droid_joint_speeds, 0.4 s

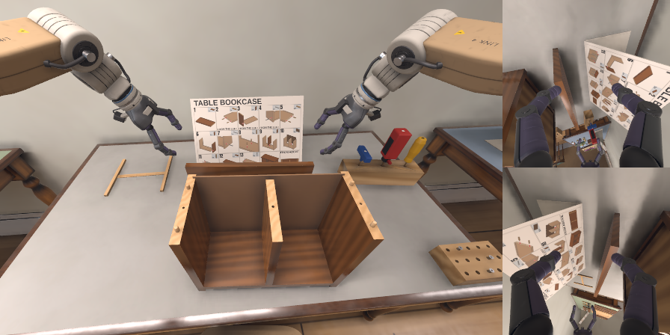R joints 110 19 -119 50 -56 38 -50, 591 -211 239, 23 38 -90, -97 -1 -26, 80, tips 0 -48 146, 0 48 147. L joints 109 23 -112 52 -61 33 -53, 586 225 239, 25 -37 -90, 96 1 26, 80, tips 0 49 146, 0 -48 146. Torso joints 494. Base. Head 0 44. Camera 104 0 587, 72 0 -70, 0 -100 0

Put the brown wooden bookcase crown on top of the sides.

[0.02, 0.05, 0.04, 0.09, -0.02, -0.06, 0.02, 0.37, 0.000, 0.000, 0.000, 0.000, 0.000, 0.000, 0.02, 0.04, 0.04, 0.08, -0.01, -0.05, 0.02, 0.37, 0.000, 0.000, 0.000, 0.000, 0.000, 0.000, 0.000, 0.097, 0.015, -0.004, 0.00, 0.00]
